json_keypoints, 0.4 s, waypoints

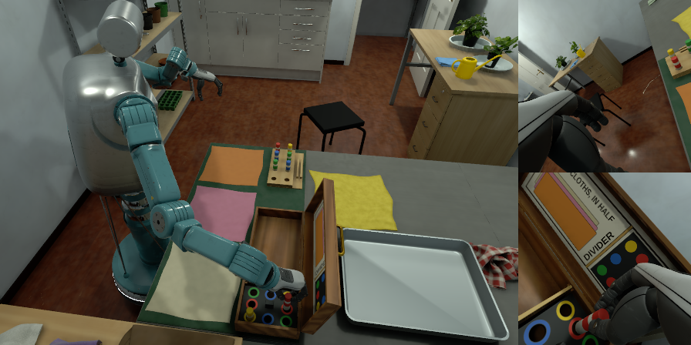R 295 -764 108, 0 0 -100, 95 -33 0, 11, tips 15 35 124, 21 61 125, 4 60 125. L 426 173 227, 9 0 -100, -100 4 -9, 70, tips 15 -4 125, 21 -89 126, 4 -89 125. Base. Camera 32 -1121 927, 34 68 -66, 90 -44 0
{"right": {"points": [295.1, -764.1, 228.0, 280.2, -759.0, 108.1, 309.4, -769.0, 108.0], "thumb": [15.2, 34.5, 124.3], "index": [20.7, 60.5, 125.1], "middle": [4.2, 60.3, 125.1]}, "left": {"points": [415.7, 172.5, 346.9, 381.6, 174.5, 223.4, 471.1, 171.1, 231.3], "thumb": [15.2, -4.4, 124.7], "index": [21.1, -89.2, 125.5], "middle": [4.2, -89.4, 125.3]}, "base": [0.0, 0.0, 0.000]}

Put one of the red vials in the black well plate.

{"right": {"points": [295.7, -763.3, 225.5, 285.9, -760.0, 105.6, 304.8, -766.5, 105.5], "thumb": [16.3, 46.9, 120.3], "index": [20.7, 53.3, 122.7], "middle": [3.9, 56.0, 123.6]}, "left": {"points": [415.9, 172.6, 346.8, 381.7, 174.6, 223.3, 471.3, 171.3, 231.3], "thumb": [15.3, -4.1, 124.7], "index": [21.0, -89.0, 124.7], "middle": [4.2, -89.8, 126.0]}}
